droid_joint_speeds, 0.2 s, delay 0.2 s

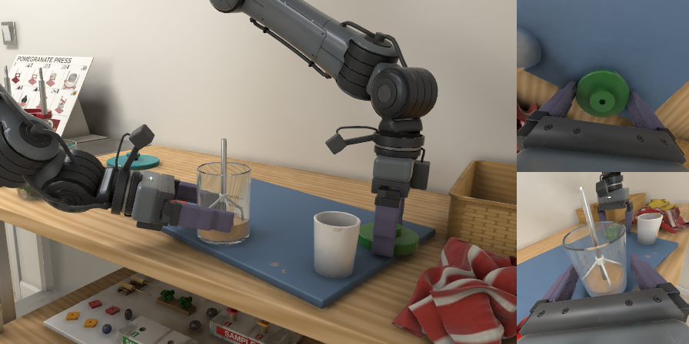R joints -10 -6 -27 46 -26 29 150, 276 128 55, 60 77 -23, 79 -62 0, 94. L joints 15 7 -2 53 -19 -66 35, 474 287 26, 0 0 -100, -30 95 0, 94. Torso joints 728. Base. Camera 724 -308 275, -63 74 -25, 75 66 3

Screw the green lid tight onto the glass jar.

[0.00, 0.00, 0.00, 0.00, 0.00, 0.00, 0.00, 0.00, 0.02, 0.00, 0.00, -0.03, 0.00, 0.01, 0.00, 0.00, 0.000, 0.000, 0.000, 0.00]
